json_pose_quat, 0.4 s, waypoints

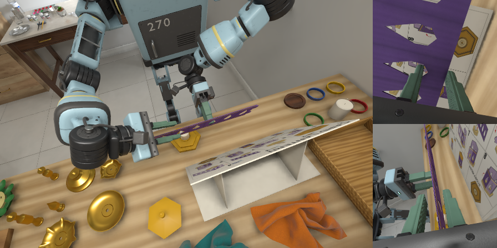R 596 -121 246, -24 82 -52, 90 -1 -43, 26. L 540 0 152, 90 -1 -43, -43 -1 -90, 35. Base. Camera 885 -110 659, -58 6 -81, 28 95 -13
{"right": {"position": [0.596, -0.121, 0.246], "rotation": [0.454, -0.685, -0.540, -0.181], "gripper": 0.026}, "left": {"position": [0.540, 0.000, 0.152], "rotation": [0.372, -0.598, 0.598, -0.383], "gripper": 0.035}, "base": [0.000, 0.000, 0.000]}

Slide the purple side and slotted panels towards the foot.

{"right": {"position": [0.590, -0.121, 0.233], "rotation": [0.455, -0.683, -0.543, -0.179], "gripper": 0.000}, "left": {"gripper": 0.029}}
